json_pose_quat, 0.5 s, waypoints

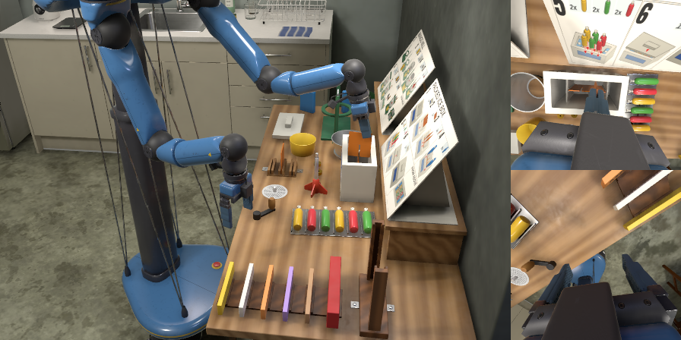R 519 -248 141, 0 0 -100, 0 -100 0, 94. L 698 251 221, 24 8 -97, 31 -95 0, 2. Base. Camera 1268 -1237 1063, -48 70 -53, 84 55 -3
{"right": {"position": [0.519, -0.248, 0.141], "rotation": [0.000, 1.000, 0.000, 0.000], "gripper": 0.094}, "left": {"position": [0.698, 0.251, 0.221], "rotation": [0.021, -0.979, -0.157, -0.128], "gripper": 0.002}, "base": [0.000, 0.000, 0.000]}

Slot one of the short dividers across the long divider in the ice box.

{"left": {"position": [0.697, 0.253, 0.165], "rotation": [0.029, -0.969, -0.211, -0.128], "gripper": 0.000}}
